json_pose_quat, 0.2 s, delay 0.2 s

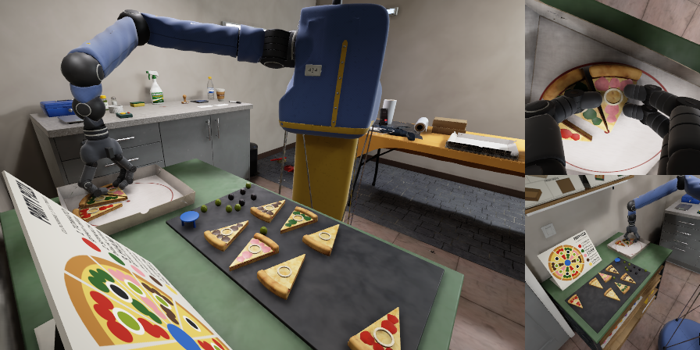R 707 -571 16, -2 0 -100, -99 11 2, 29, tips 0 -26 158, 15 24 160, -15 26 160. Base. Camera 1194 133 394, -86 -32 -41, -36 93 2
{"arm": {"position": [0.707, -0.571, 0.016], "rotation": [0.007, 0.666, -0.746, -0.005], "gripper": 0.029, "thumb": [0.000, -0.026, 0.158], "index": [0.015, 0.024, 0.160], "middle": [-0.015, 0.026, 0.160]}, "base": [0.000, 0.000, 0.000]}

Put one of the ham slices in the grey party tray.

{"arm": {"position": [0.707, -0.570, 0.020], "rotation": [0.006, 0.666, -0.746, -0.006], "gripper": 0.031, "thumb": [0.000, -0.027, 0.159], "index": [0.015, 0.025, 0.160], "middle": [-0.015, 0.027, 0.161]}, "base": [0.000, 0.000, -0.001]}
